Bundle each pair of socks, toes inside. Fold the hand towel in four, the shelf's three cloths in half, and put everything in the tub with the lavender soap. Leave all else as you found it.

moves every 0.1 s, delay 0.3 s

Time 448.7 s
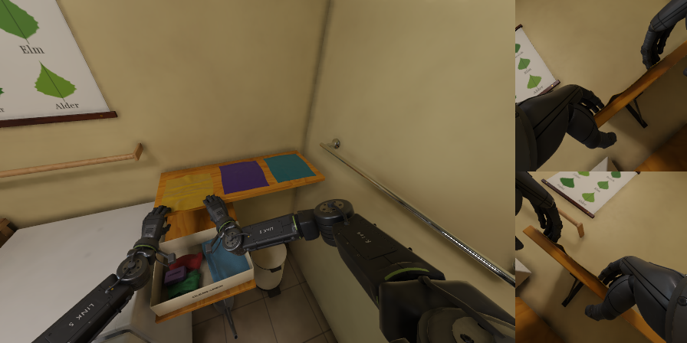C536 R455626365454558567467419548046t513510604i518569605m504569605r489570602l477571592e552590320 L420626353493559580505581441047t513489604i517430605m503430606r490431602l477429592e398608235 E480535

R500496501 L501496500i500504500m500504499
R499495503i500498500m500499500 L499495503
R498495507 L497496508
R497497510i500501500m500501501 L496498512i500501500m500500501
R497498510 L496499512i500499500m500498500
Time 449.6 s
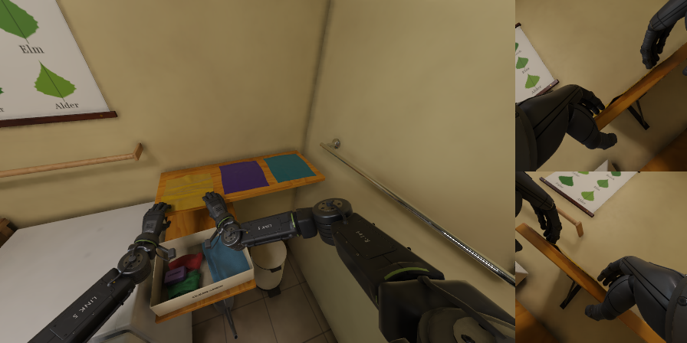C536 R454625368454559566467419548045t513510604i518568605m503568605r489570602l477571592e551589320 L419626357493559580506581441044t513490604i517433605m503432605r490431602l477429592e399608237 E480535

R502501496 L502502495
R503500494 L503501493
R504500491 L504501489
R505500488 L506500486i500503500m500503500
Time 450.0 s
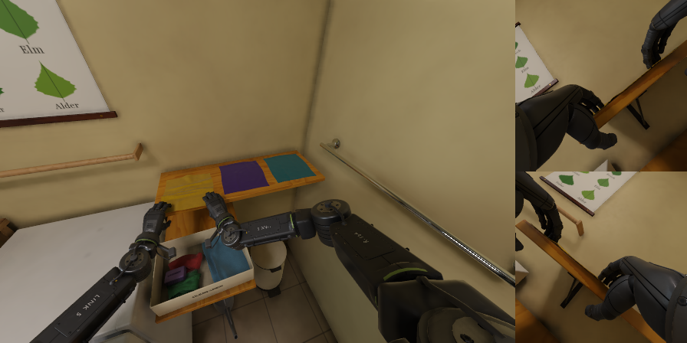C536 R453627369454558567467419548046t513510604i518569605m503569605r489570602l477571592e550590320 L418626358493559581505581441047t513490604i518430605m503430605r490431602l477429592e399609238 E480535

R505500489 L506500486
R503500492 Li500504500
Ri500498500m501499500 Lm501504499
L501501498i500504500
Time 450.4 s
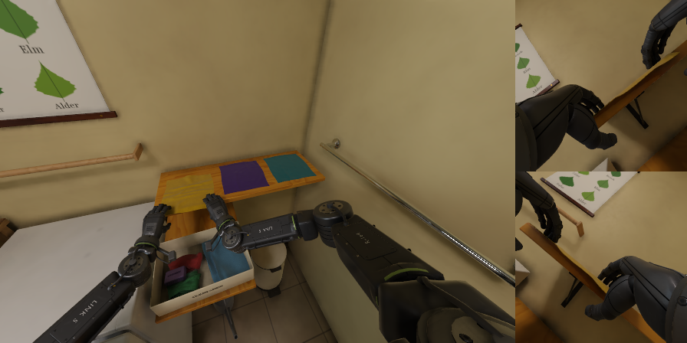C536 R455627366454558567467419548047t513510604i518570605m503569605r489570602l477571592e552590319 L420626354493559581505581441048t513490604i518429605m503429605r490431602l477429592e399609236 E480535

hold
Rm500498500
Li500504500m500504500
Rt500502500i500496500m500497500r500497500l500497500 L501501499t500498500r500502500l500502500
R500499499t500504500i500498500m500499500r500494500l500494500 L501500499t500496500i500503500m499501500r500505500l500505500
R500498499t500510499i500495500m500497500e499494503 L501499499t500489500i500505500m499503500
R500497499t501517497i500491499m500495499e499495503 L501498499t501483497i500509499m500505499r500504500l500503500
R500496499t501516497i500490499m500494499r500496500l500498500 L501497499t501484497i500510499m500506499r500504500l500503500
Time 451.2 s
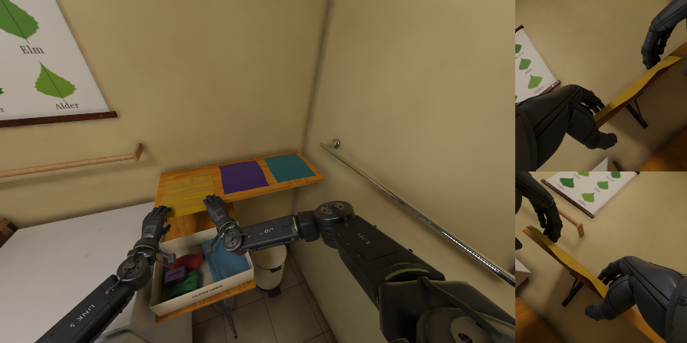C536 R455627365454558567467419548046t513510604i518569605m504569605r489569602l477570592e553591319 L420626353493559581505581442046t513490604i518430605m504431605r490431602l477429592e398609234 E480535

R500496499t500497501i500498500m500498500r500497500 L501497499t500503501i500502500m500502500r500502500l500501500
R500496499t499494502i500496500m500496500r500496500l500497500 L501497499t499507502i500499500m500504500r500504500l500504500
Ri500496500m500496501 L501497500m500504500l500503500
R500496500t500500501i500495500r500496500l500496500 L501496500t500500501r500505500l500504500
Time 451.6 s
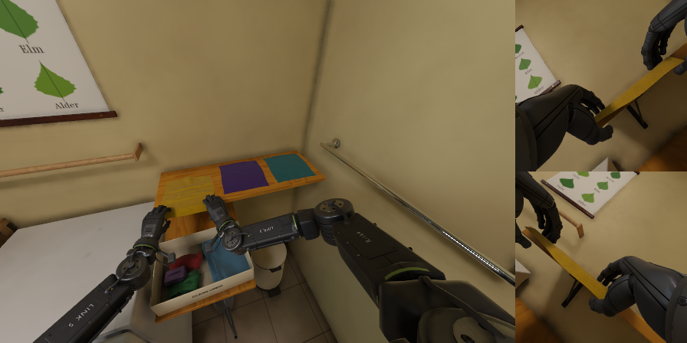C536 R455625365453558567467419548027t513525602i518565605m504565605r489564603l477565592e553589320 L420625353493559581505581442028t513474602i518434605m503434605r490435602l477434592e398609234 E480535

R501496499i500496500m500495500 Lm500504500r500504500l500503500
R501496499t500508498m500498499r500496500l500496500 L501496499t500496500m500504500r500505500l500504500
R501496499t501517495i500492498m500496498r500496500l500496500 Lm500504500
R500496499t502523492i499489497m500494498r500496500l500496500 L502496499t500496499m500504500r500505500l500504500
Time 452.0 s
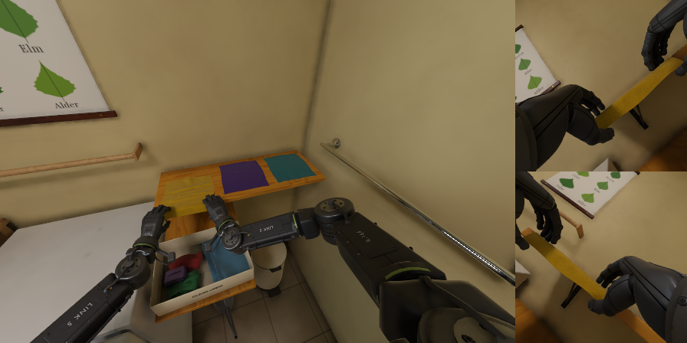C536 R455624364454559567467419548029t513519604i518561605m504562606r489560603l477562592e553588320 L420624353493559580506581441033t513481604i518433605m503437605r490439602l477438592e397608234 E480535

R500496499t502517494 Lt500497500m500504500
R500496499i500494499r500498500l500498500 L502496499t500496500m500504500r500505500l500504500
Rt500504499i500495499m500497500r500497500l500497500 Lm500504500
R500497499t500505499m500497500l500497500 L501496500t500496500m500505500r500505500l500504500
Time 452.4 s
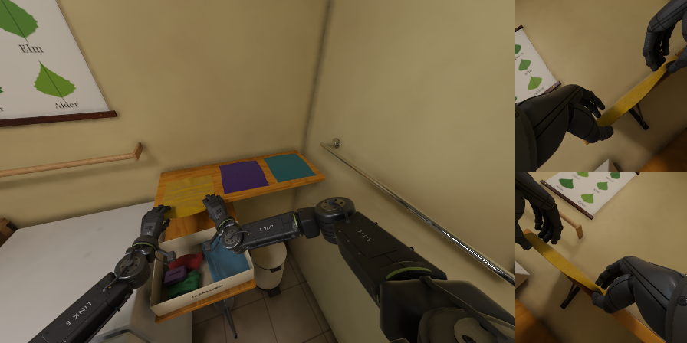C536 R455623364454559566467419548008t514534601i518553604m504557604r489555603l477557592e553588320 L421624353493559580505581441027t513477604i518433605m503442605r490443602l477442592e397608234 E480535

R500497499i500494499m500497500r500497500l500497500 L501497500m500504500l500503500
R500496499t501506498i500493498m500497500r500497500l500497500 L501497500t500499500r500500499l500501500
Rt501506498i500492498m500497500r500497500l500497500 L501498499t500492497i500506499m500502499r500497499l500497500
Rt501507497m500497499r500497500l500497500 Lt501484494i500510499m500504498
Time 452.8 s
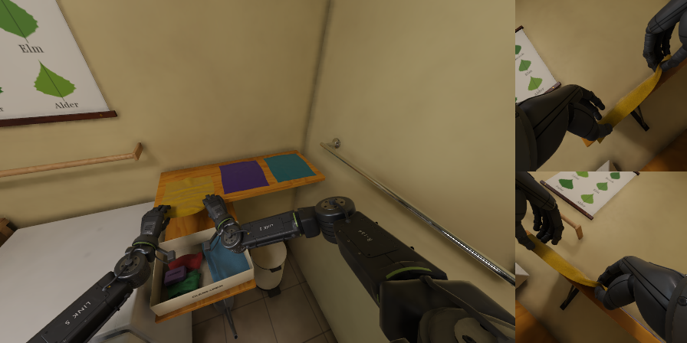C536 R454623364454559566467419548000t514541599i517550603m504552603r490552603l477554592e553588320 L421623353493559580506581441021t513473604i518433605m503446605r490448603l477446592e397607235 E480535

Ri499491497m500497499 Lt502480491i500513498m500505498
Rt501508496m500497499r500498500l500498500 Lt502485494
L501499499m500504499r500501500l500501500
Li499504500m500504499r500502500l500502500
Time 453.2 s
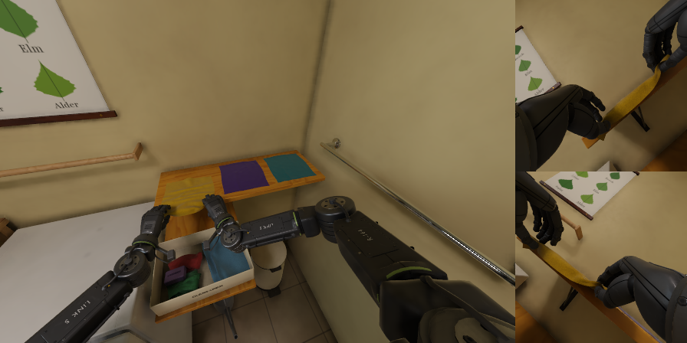C536 R454622364454559566467419548000t514541600i518550604m504549604r490549603l477550592e553587321 L421622353493559580506581441009t513465602i518438604m503450604r490447602l477446592e397607235 E480535

L501498500i499505499m500504499
Lt500495498m501504499r500502500l500502500
R501498499i500490497 Lt500494498i500506499m501504499r500502500l500502500
Rt501509496 L501499499m501504499
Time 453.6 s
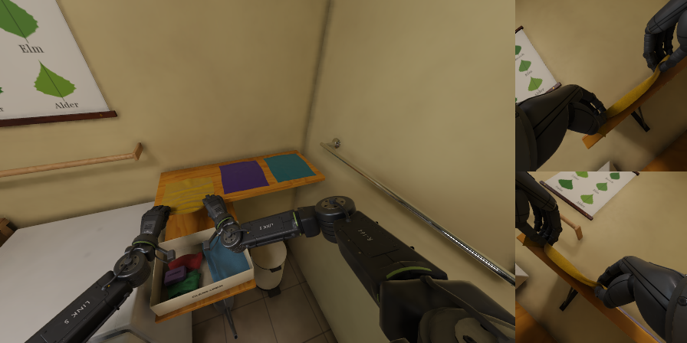C536 R454622364454559567467419548000t514541600i517550604m504548603r490547603l477548592e553587321 L421622353493559580506581441000t515454598i518444604m503452604r490447602l477446592e397607235 E480535

Lt500493497m500505498r500502500l500502500
Rm500497499r500499500l500499500 Li500507498m500506498
Ri499490496 Lr500502500
Lt500492496i500508498l500501500
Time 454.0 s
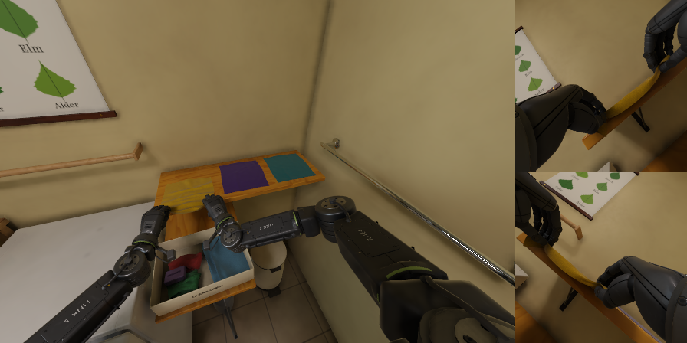C536 R454622364454559566467419548000t514542600i518550605m504548603r490547603l477548592e553587321 L421622353493559580506581441000t515454599i518444605m504453605r490450602l476449592e396607235 E480535

hold
L501499497501500500500t500494497i499507498
L503499493502500501500t499497499i499505499l500501500e500500496
L504498490504500501500t499498500m500503499e501503493
L504498489505500501500t498506502m500499500r500499500l500499500
L504499490506500501500t498517504i500503500m500494500r500495500l500494500
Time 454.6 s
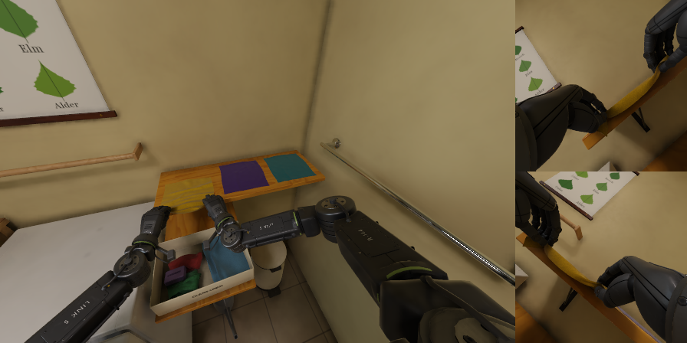C536 R454622364454559566467419548000t514542600i517550605m504548604r490546603l477547592e553587321 L421622353493559581506581442000t515454599i518444605m503454605r490452602l476450592e397607235 E480535

L502499494506500501500t498522504i500501500m500491500r500493500
L502500496506500501500t498519504i500501501r500495500
Ri500489496 L501501498506500500500t499513501i500496500m500492500r500493500l500494500
Rt501510496 L501502498506500500500t500506500i500497500m500496500r500496500l500496500
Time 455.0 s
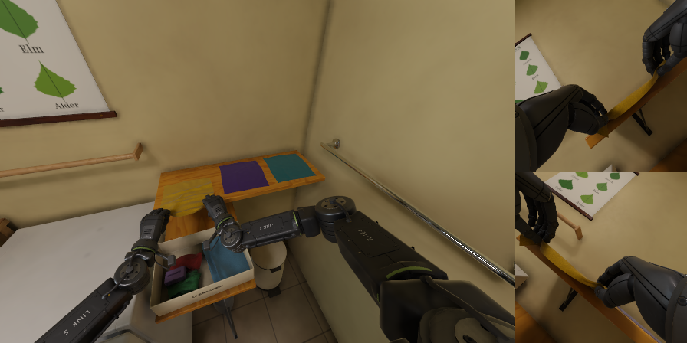C536 R454622364454559566467419548000t514542600i517550605m504548604r490546603l477547592e553587321 L422621350492554584504584446001t514463602i517446605m503451605r490449602l476447592e397609232 E480535

L501503499506500500500t500507500i500493500m500494501r500493500l501493500
Rr500499500 L502504499505500501500t500503500i500497500m500497501r500497500l501497500
Rm500497499l500499500 L501503499506500501500t500507500i500493500m500493500r500494500l500493500
L501503499506500501500t500503500i500497500m500497500r500497500l500497500
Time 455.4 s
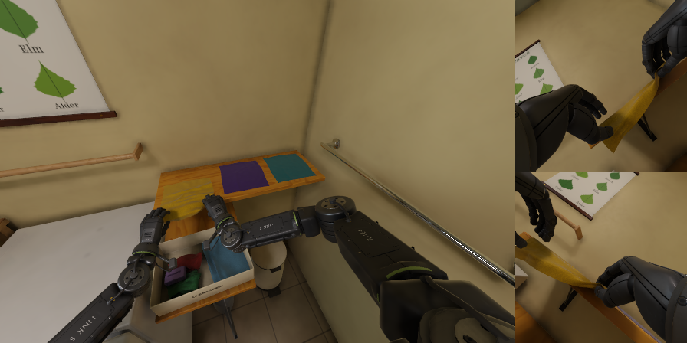C536 R454622364454559566467419548000t514542600i518550605m504548604r490546603l477547592e553587321 L422622349492548587504588452023t513479604i517443605m503443605r490442602l476441592e399611230 E480535

Rm500496499 L500504500505500500500t500507500i500493500m500493500r500493500l500493500
L500504502505500500500t500503500i500497500m500497500r500497500l500497500
Ri499488496 L499505505504500500500t500507500i500493500m500493500r500493500l500495500
Rt501510495r500499500 L499504505503500501500l500495500
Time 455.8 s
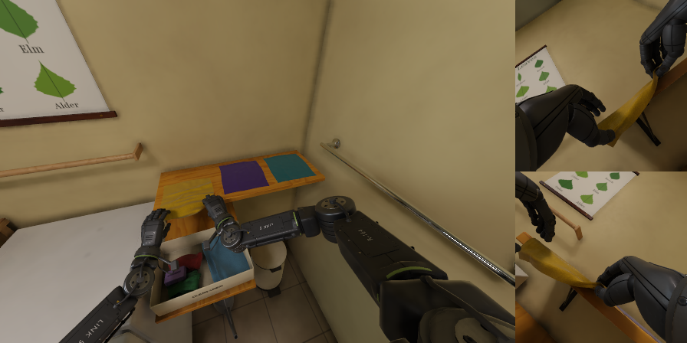C536 R454622364454559566467419548000t514542600i518550605m503548604r490545603l476547592e553587321 L422623349492542590503591458035t513484604i517437605m503437605r489437602l477435592e401613230 E480535

L500502504502500501500
Rl500499500 L500500501
hold
hold
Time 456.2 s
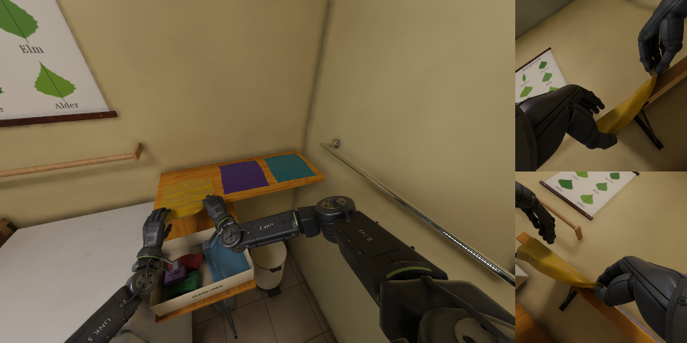C536 R454622364454559566467419548000t514542601i518550605m503547604r490545603l476547592e553587321 L422625351492538592503592462048t512491604i518430605m503430605r489430602l477428592e403614232 E480535

L501499499
L501498499t500498500i500502500m500502500r500502500
L501488498496500499500t500494500m500501500r500503500l500503500
L501476496491500498500t500497500i500501500m500502500r500502500l500500499
L502469496488500498500t500499500i500501500m500502500r500505500l500503499
L502469499486500499500t500494500i500504500r500506500l500506500
